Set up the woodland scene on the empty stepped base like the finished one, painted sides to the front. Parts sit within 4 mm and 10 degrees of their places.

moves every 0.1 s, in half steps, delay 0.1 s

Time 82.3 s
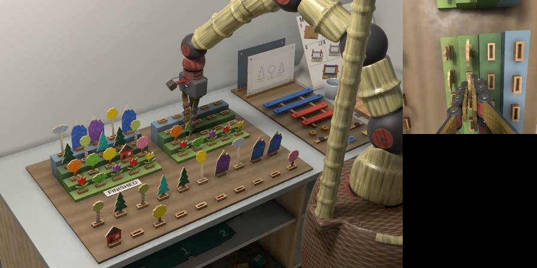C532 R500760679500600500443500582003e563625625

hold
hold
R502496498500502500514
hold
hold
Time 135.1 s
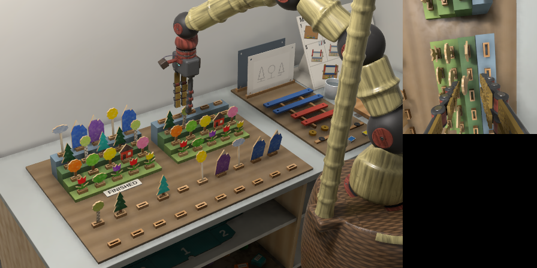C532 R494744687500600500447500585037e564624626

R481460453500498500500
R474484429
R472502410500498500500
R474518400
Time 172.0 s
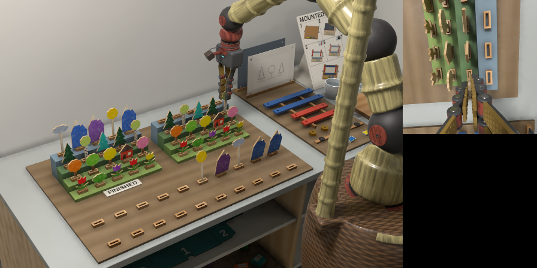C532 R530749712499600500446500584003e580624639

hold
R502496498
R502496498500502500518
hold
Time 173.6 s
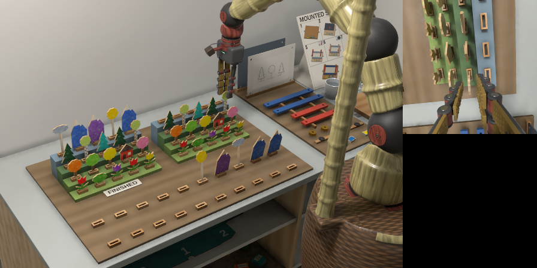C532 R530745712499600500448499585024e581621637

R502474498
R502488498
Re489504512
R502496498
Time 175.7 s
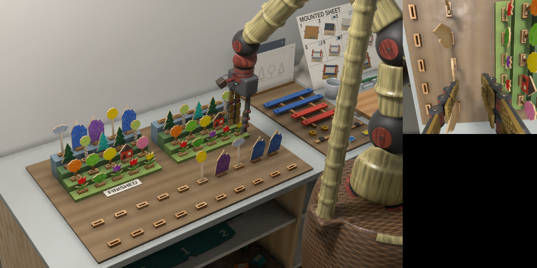C532 R538748660499600501444499583042e589603609

R508508461
R505506478
R502502490
R503498497500498500500
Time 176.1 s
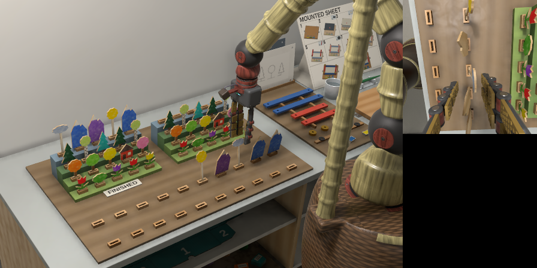C532 R539751650500600500443500582042e590602605

hold
hold
R503504497
R503516497
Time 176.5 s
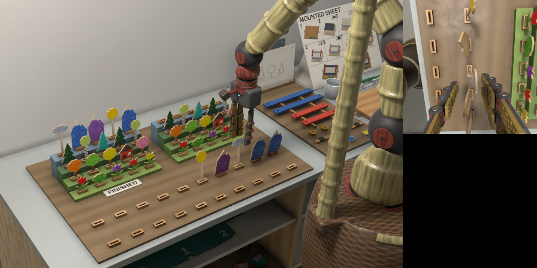C532 R539751650500600500442500582042e590602605

R502526498
R502528498
R502520498
R502510498
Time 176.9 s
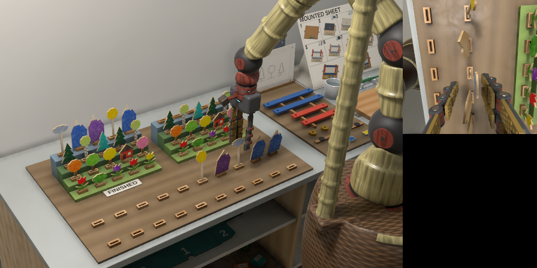C532 R539756650500600500442500582042e587604607

R502504498
hold
hold
R502496498500500500460
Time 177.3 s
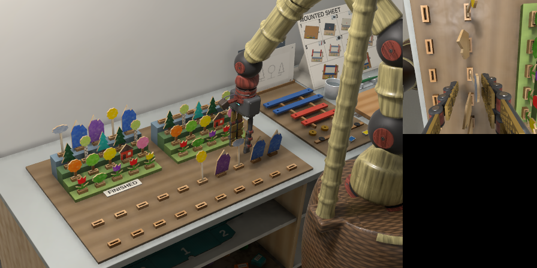C532 R539758650500600500442500582042e586605608

R502496498500500500460
R502496498500500500460
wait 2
R502496498500500502460
hold
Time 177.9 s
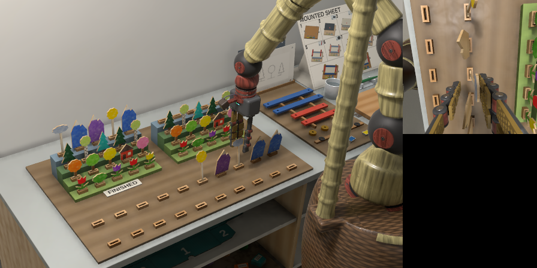C532 R539758650500600500442500582030e586605608

hold
hold
hold
hold
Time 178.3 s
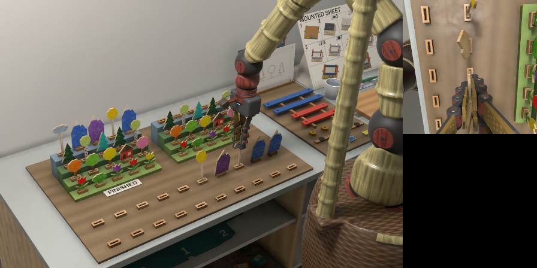C532 R539758650499600500442500582004e586605608

hold
R502496498
R502486498
R502470498
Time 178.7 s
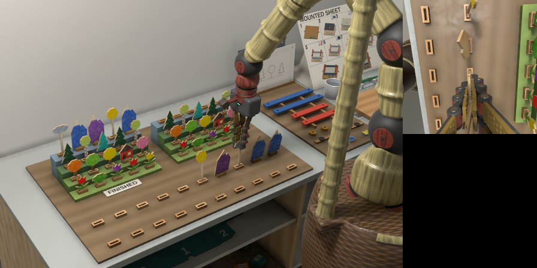C532 R539758650499600500442500582003e586605608

R502444498
R498424502
R485416511
R468416524
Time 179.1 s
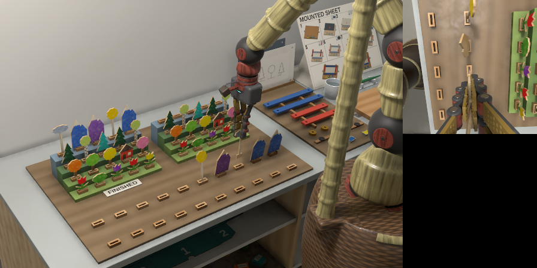C532 R538746650499600500442499582003e591600603

R449424538
R435434547
R428444550
R426448552
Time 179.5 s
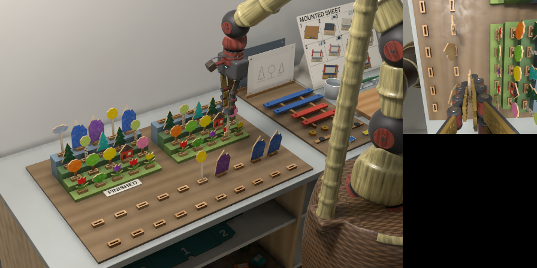C532 R526730659500600500442500582003e591598603

R424452551
R424456551
R420460550
R417464552
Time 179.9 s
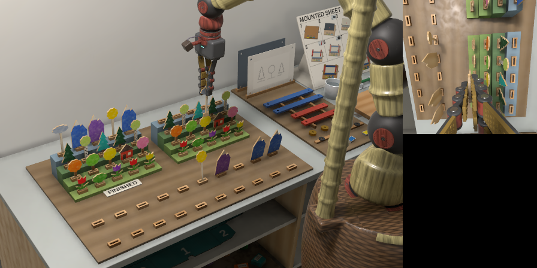C532 R509721671500600499442500582003e582603609

R414472549502500500500
R412484547
R416500541
R423520535
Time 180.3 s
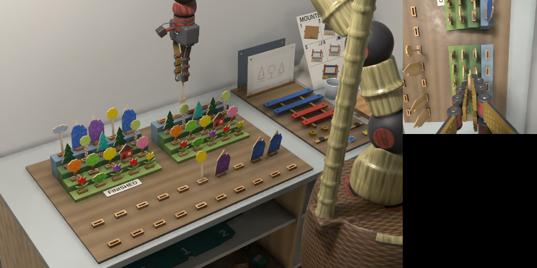C532 R490716682501600500442501582003e569612618

R440544524
R456562513
R474564507
R489556502
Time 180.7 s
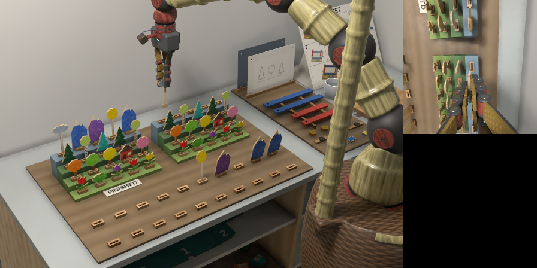C532 R477727687501600500442501582003e558626625

R500540498
R505522497
R503508497
hold
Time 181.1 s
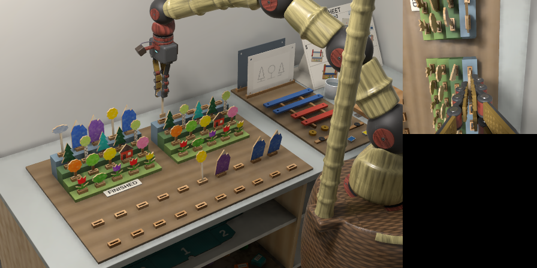C532 R476735687500600500442500582003e555630626

R502498498
hold
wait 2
R504504499
R504512499
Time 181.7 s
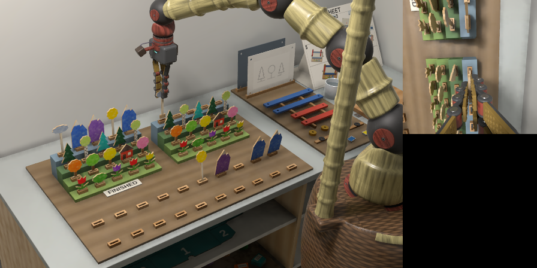C532 R476735687500600500442500582003e555630626

R504516499
R504512499
R504508499
R504502499500502500500
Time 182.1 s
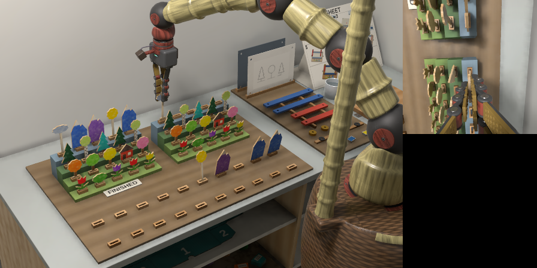C532 R476739687500600500442500582003e555632627

R503498497500508500500
R503496497500512500500
R502496498500508500500
hold
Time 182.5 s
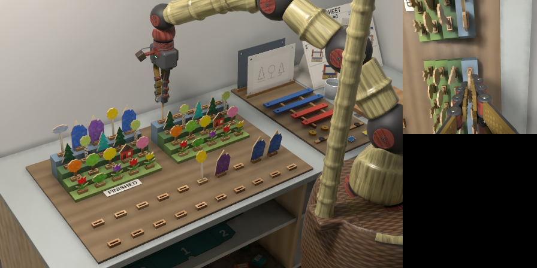C532 R476740687500600500446500584003e554632627

hold
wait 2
R505494497500502500518
hold
hold
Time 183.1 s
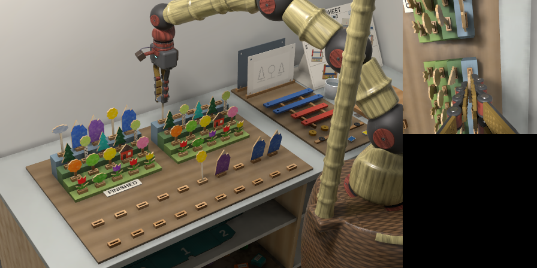C532 R476740687500600500447500585003e554632627

hold
R502494498
hold
hold
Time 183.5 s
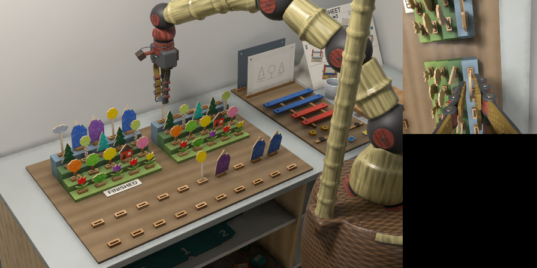C532 R476739687500600500448500585018e554632627

hold
R504494499502500500518
R504484499
R505468497
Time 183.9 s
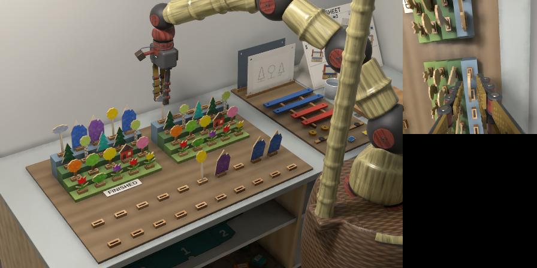C532 R476740687500600500448500585024e554632627

R507450497500498500500
R513440497
R532448493
R554466485
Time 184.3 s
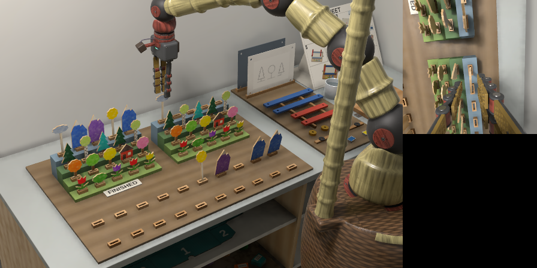C532 R477731687500600500447500585031e557628625

R579488476498498500500
R595504469
R603518467500498500500
R601524466500498500500
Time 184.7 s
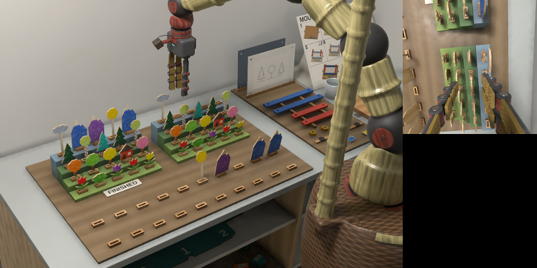C532 R492728683500600500446500584042e567616621

R600528464
R599528466
R599528466500498498500
R600530464
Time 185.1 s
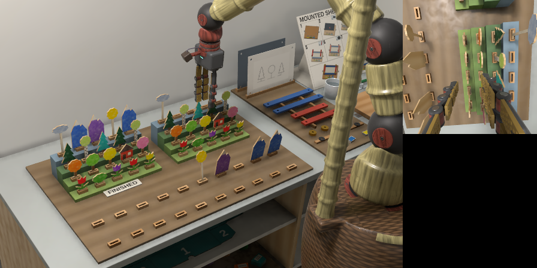C532 R514735675499600500445499584042e579608615

R598530464498498500500
R598530464498498500500
R595530465
R589528466500498498500
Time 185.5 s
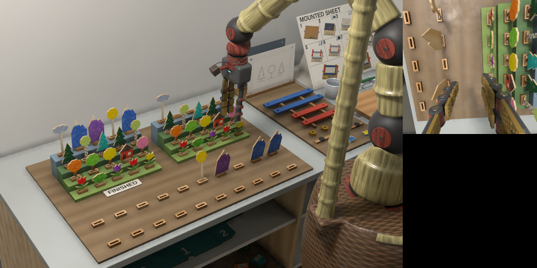C532 R535742668499600500444500583042e589603611

R576524469
R560520476
R540514484
R524510491500498498500
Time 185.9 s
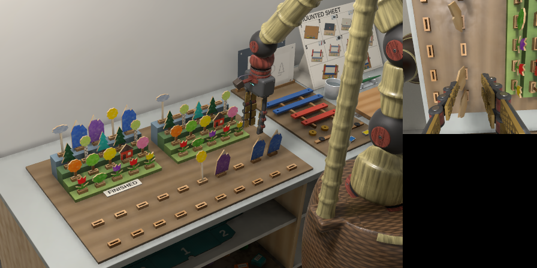C532 R551748661499600500443499582042e596601608

hold
R505498497
R502496498
hold
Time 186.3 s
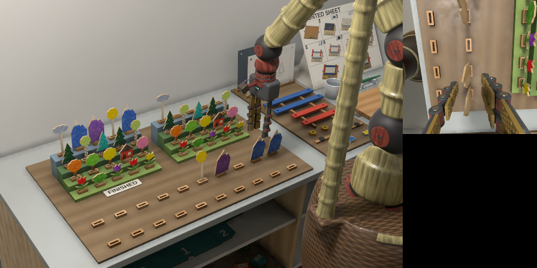C532 R554750660500600500442500582042e597601608

hold
R502504498
R502514498
R502530500
R502540500
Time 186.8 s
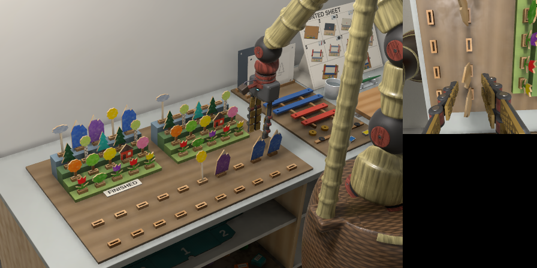C532 R554752660500600500443500582042e596602609

R502540498
R502532498
R503520497
R502510498
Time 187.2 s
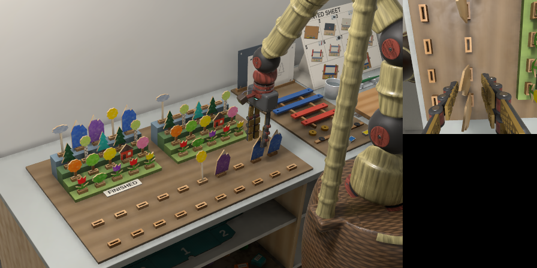C532 R554761661500600500443500582042e592606614

hold
hold
R502496498500500502460
R502496498500500502460
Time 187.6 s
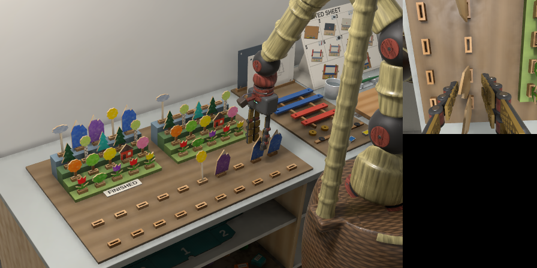C532 R554762661500600500443500582042e592607614

R502498498500500500460
R502498498
hold
R502496498500500500464
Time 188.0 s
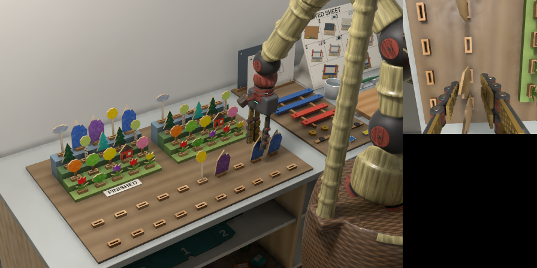C532 R554762660500600500443500582036e592607614

hold
hold
hold
hold
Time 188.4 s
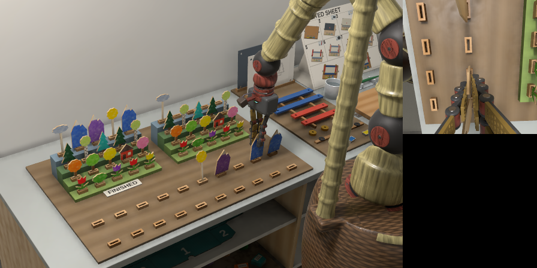C532 R554762660500600500443500582004e592607614

hold
hold
R502494498
R502484498
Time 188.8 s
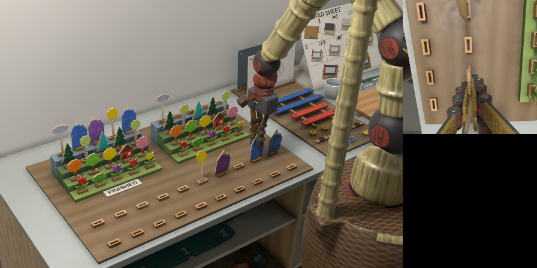C532 R554762660500600500443500582003e592607614

R502470498
R502444500
R497424503
R485414513
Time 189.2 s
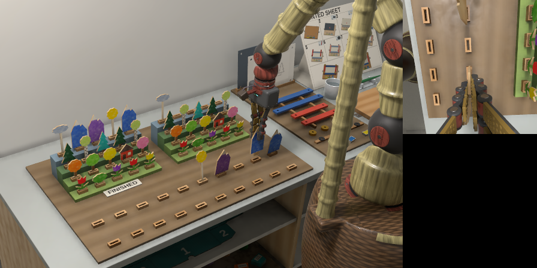C532 R554754661499600500443499582003e594604611

R469418528
R451424547
R439434557
R432442559
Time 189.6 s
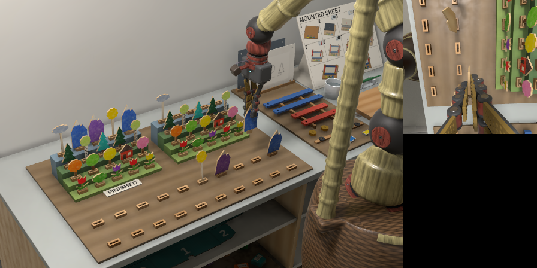C532 R545737668500600500443500582003e597599607

R428446558
R427448556
R425452554
R421456553
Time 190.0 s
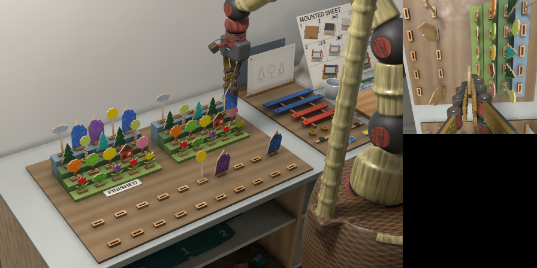C532 R529726681500600499443501582003e590602613

R418462550
R410470546
R408480540
R408500529
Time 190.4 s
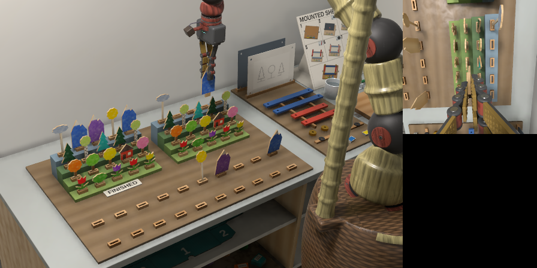C532 R510719692501600499443501582003e579609621

R414524519
R429550507
R445566500503500503500
R466568495
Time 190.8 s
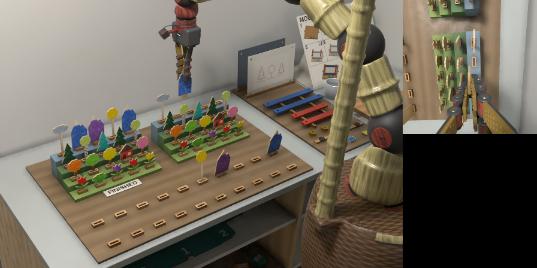C532 R492727696501600499443501582003e566621628

R483558494
R495542495
R501524496
R502508498
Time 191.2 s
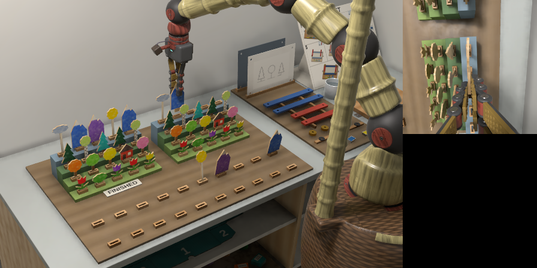C532 R488738696500600501443499582003e561628630

R504500499
hold
hold
R503504497
R503512497
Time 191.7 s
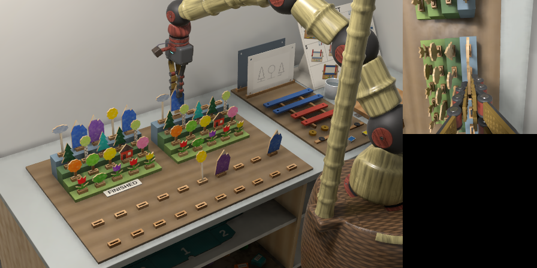C532 R488739696500600501443499582003e561629630

R503516497
R502512498
R502508498
R504504499500502500500
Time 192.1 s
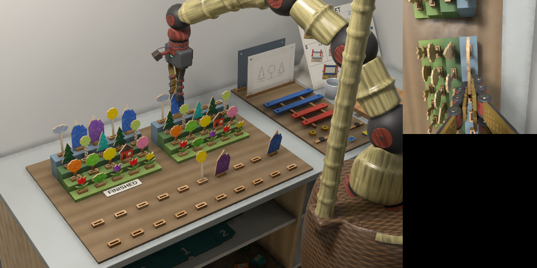C532 R488743696500600501443499582003e560630631

R504500499500506500500
R502496498500510500500
R502496498500508500500
hold
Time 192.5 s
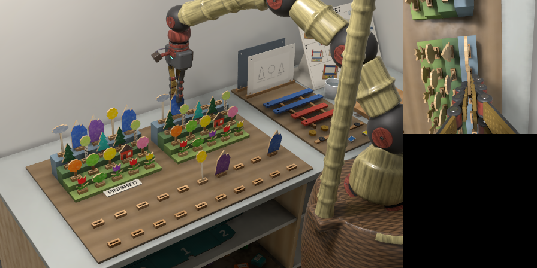C532 R488744696500600501446499584003e560631631

hold
R502496498500502500518
hold
hold
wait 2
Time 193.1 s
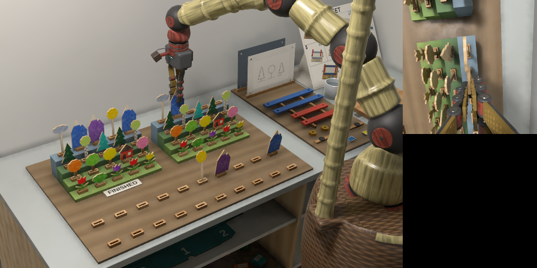C532 R488744696500600500447500585004e560631631

hold
hold
R505496497
R505490497500500502518
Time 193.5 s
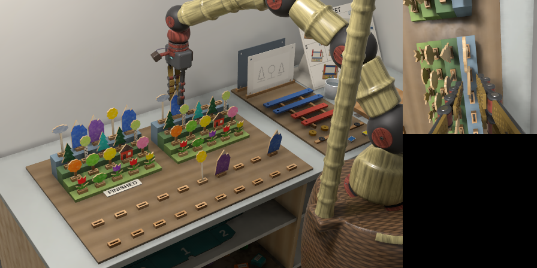C532 R488744696500600500447500585024e560631631

R502478498
R502454498
R502428498
R502408498500498500500
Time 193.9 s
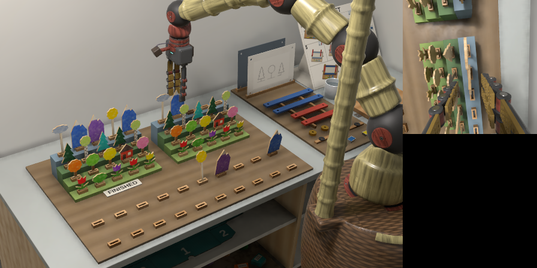C532 R488738696499600500447499585042e561629630

R502402498
R505412495
R509430488
R518460475500498500500
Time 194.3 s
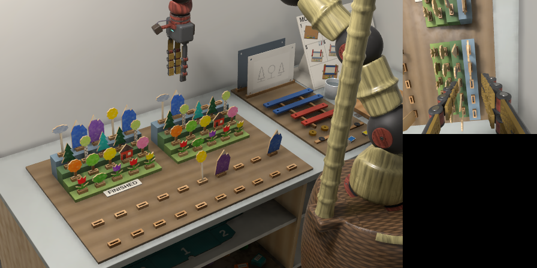C532 R488719695499600500447499585042e564622627

R529490459
R541516441
R550530429500498500500
R556538420
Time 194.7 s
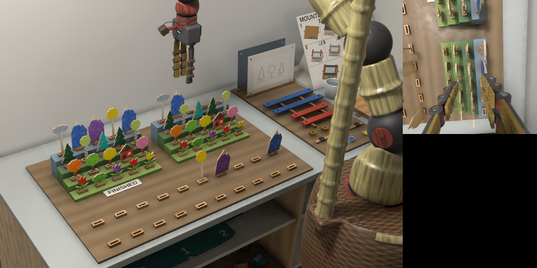C532 R495719685499600501446499584042e570614621

R557540416498498500500
R557540416
R557540416
R557540416
